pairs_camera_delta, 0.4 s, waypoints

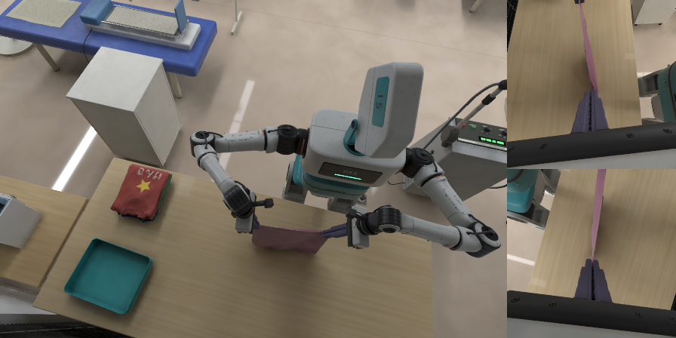R 7 204 1052, 22 47 86, -11 89 -45, 2. L 266 235 1046, -49 34 80, 11 -89 45, 2. Base. Camera 2100, 2 -46 -89

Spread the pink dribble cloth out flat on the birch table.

R: position x=-4 y=+44 z=+15 rotation rx=+0.0 ry=+0.4 rz=+0.1 grip=-2 | L: position x=-5 y=+44 z=+16 rotation rx=-0.3 ry=-0.3 rz=-0.2 grip=-2
